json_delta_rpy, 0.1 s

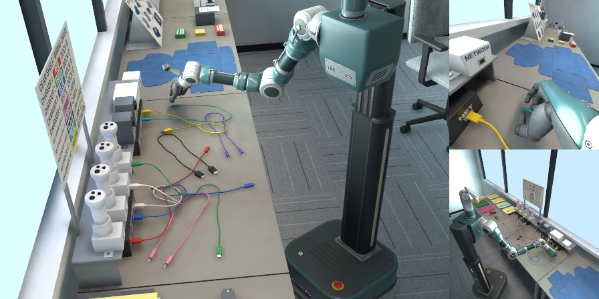R 340 -723 57, 41 -24 -88, -50 -87 0, 14, tips 17 26 106, 17 68 108, 6 44 74, -10 40 66, -21 39 60. Base. Camera 1247 1087 1168, -45 -69 -57, -82 57 -5

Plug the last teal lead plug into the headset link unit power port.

{"arm": {"position": {"x": -11.4, "y": -2.4, "z": -7.4}}}
